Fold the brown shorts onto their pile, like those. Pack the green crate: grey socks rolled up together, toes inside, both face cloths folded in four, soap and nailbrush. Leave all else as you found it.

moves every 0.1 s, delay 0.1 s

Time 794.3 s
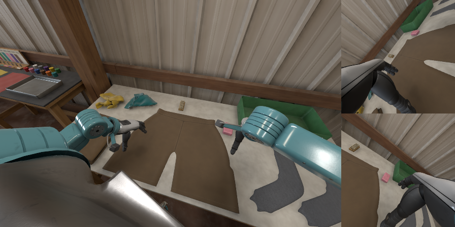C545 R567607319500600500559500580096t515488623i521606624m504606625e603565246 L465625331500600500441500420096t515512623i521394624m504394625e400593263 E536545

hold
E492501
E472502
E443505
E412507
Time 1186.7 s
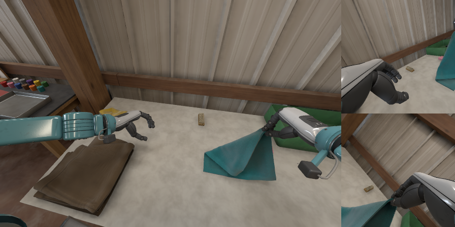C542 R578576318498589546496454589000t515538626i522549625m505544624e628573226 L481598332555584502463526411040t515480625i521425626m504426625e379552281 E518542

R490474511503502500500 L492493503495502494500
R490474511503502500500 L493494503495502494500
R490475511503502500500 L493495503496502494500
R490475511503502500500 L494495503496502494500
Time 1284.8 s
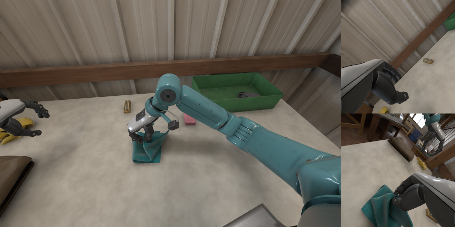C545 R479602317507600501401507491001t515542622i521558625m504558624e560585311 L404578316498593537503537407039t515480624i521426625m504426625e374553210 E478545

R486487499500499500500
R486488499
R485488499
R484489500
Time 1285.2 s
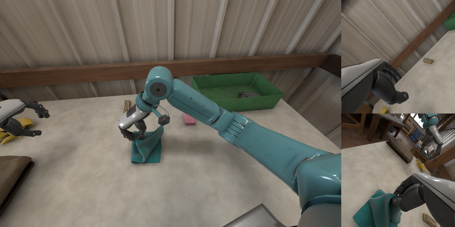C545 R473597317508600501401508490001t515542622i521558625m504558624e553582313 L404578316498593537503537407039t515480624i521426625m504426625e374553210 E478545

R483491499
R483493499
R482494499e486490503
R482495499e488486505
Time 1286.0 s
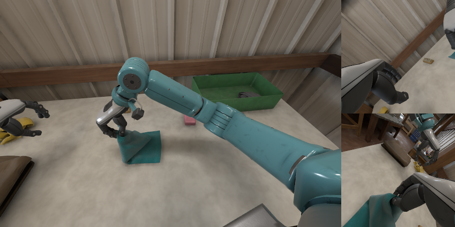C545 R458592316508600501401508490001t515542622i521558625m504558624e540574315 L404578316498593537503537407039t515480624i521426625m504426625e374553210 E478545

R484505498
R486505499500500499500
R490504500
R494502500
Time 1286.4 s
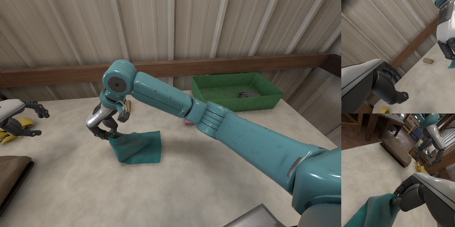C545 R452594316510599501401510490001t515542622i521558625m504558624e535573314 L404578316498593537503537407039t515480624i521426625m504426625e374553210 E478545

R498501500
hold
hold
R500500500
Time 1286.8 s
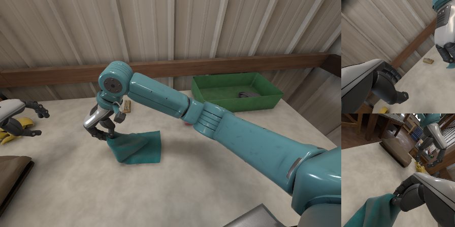C545 R451595316510599501401510490001t515542622i521558625m504558624e534573313 L404578316498593537503538407039t515480624i521426625m504426625e374553210 E478545

hold
hold
R500500500500500499500
hold
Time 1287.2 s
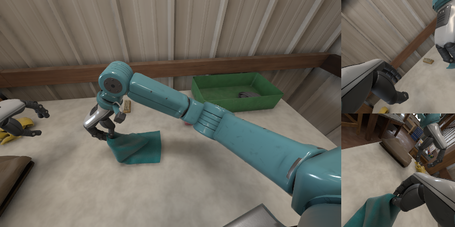C545 R451595316510599501401510490001t515542622i521558625m504558624e534573313 L404578316498593537503537407039t515480624i521426625m504426625e374553210 E478545

hold
hold
R502500500500500501500
R504501500
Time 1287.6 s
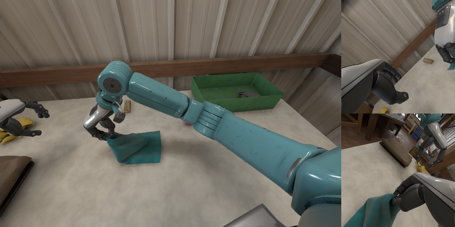C545 R451595316511599501401511490001t515542622i521558625m504558624e534573313 L404578316498593537503537407039t515480624i521426625m504426625e374553210 E478545

R508502501500501502500
R512503501500501503500
R516505501499500504500
R518505502499500505500
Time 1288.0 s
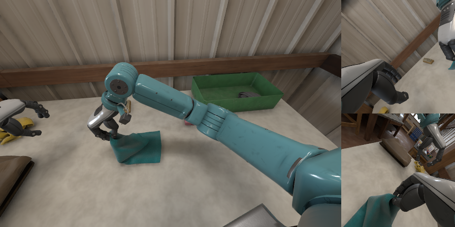C545 R455596316507600501401508491001t515542622i521558625m504558624e540577314 L404578316498593537503538407039t515480624i521426625m504426625e374553210 E478545

R518506501499500505500
R518507501499500504500
R517508501499500504500
R516509501499500503500
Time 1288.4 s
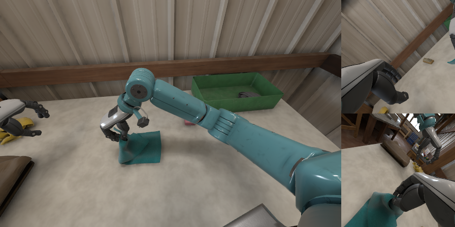C545 R462598316500600500400500491001t515542622i521558625m504558624e550582313 L404578316498593537503538407039t515480624i521426625m504426625e374553210 E478545

R516510501500500503500
R515510501500500503500
R515511501500500503500
R515511501499500503500
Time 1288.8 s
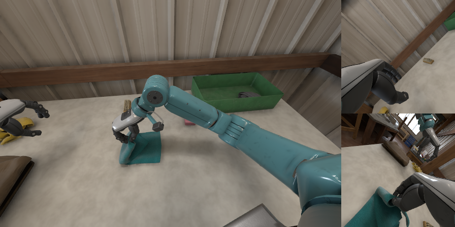C545 R468603317496600500401496491001t515542622i521558625m504558624e559586311 L404578316498593537503538407039t515480624i521426625m504426625e374553210 E478545

R515511501499500503500
R515511501500500503500
R515511500500500502500
R515511500500500502500
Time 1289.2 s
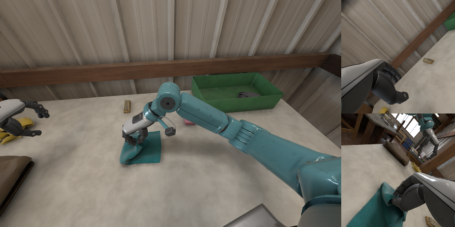C545 R475607317491600499401491491001t515542622i521558625m504558624e568589308 L404578316498593537503538407039t515480624i521426625m504426625e374553210 E478545

R515511500499500502500
R515511501499500502500
R513510501500500502500
R511509500
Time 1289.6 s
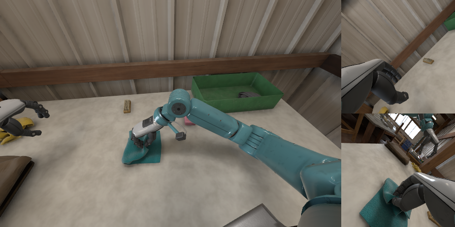C545 R481612317488599499401488491001t515542622i521558625m504558624e575591305 L404578316498593537503538407039t515480624i521426625m504426625e374553210 E478545

R508507500500500501500
R505504500
R502502500
hold
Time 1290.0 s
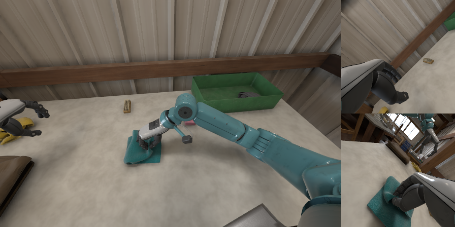C545 R484614317487599499401487491001t515542622i521558625m504558624e578592303 L404578316498593537503538407039t515480624i521426625m504426625e374553210 E478545

hold
hold
R500497500 L500497500
R500490500e502489499 L500490499e503500500
R500481500e502478498 L500481499e506498500
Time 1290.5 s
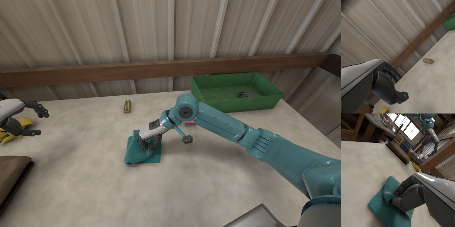C545 R484614317487599499401487491001t515542622i521558625m504558624e578591304 L404577316498593537503537407039t515480624i521426625m504426625e374554210 E478545

R500474499501500501500e502472498 L500474499e507493500
R500472499e501472499 L501472499e507492502
R500476501e500474498 L501476501e506491502
R500479501e499476497 L500480501e506490501
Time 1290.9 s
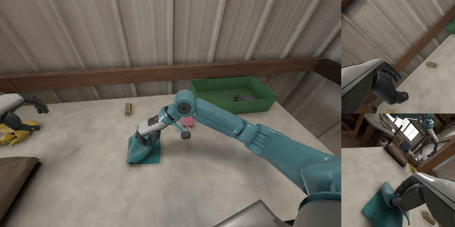C545 R482612321486599500401486491001t515542622i521558625m504558624e577589307 L403576319498593537503538407039t515480624i521426625m504426625e375560215 E478545

R500481499e499477496 L499481500e507491501
R500485500499500500500e500478495 L499485500e508493500
Re500485495 L499493501e507499500
Le504503501
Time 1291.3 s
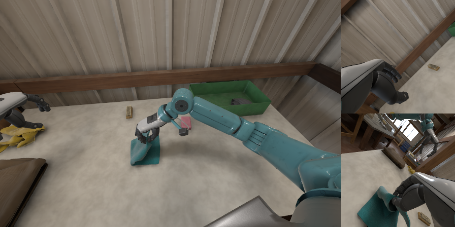C545 R481615325486599499401486491001t515542622i521558625m504558624e576589308 L401578323498593537503538407039t515480624i521426625m504426625e377566218 E478545

L500502501
hold
hold
hold
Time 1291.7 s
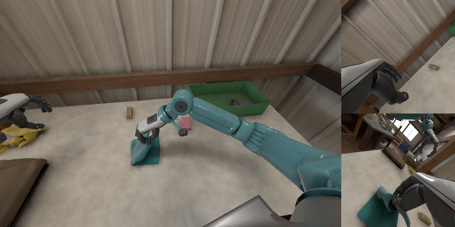C545 R481615324486599499401486491001t515542622i521558625m504558624e576589308 L401578323498593537503537407039t515480624i521426625m504426625e378567218 E478545

hold
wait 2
R500496500500501500500
R499491500500503500500
R498483501500507501500
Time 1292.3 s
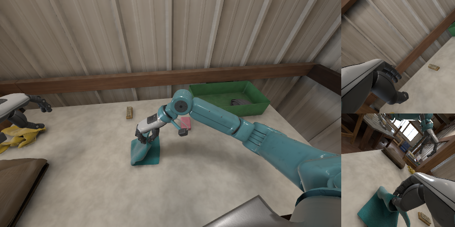C545 R481614324486599499401486492001t515542622i521558625m504558624e576589308 L401578323498593537503537407039t515480624i521426625m504426625e378567218 E478545

R498477501501510503500
R497470501501512504500
R497466501500514503500m500496499
R496464501500515503500
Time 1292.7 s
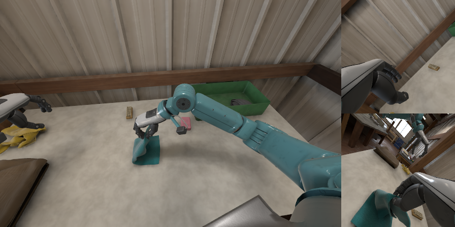C545 R480603325482598502402482506000t515542622i521558625m504558624e576587310 L401578323498593537503538407039t515480624i521426625m504426625e377567218 E478545

R496465501501515504500
R495465501502515504500t502513495i499488496
R495466502502516504500
R495468502502517504500
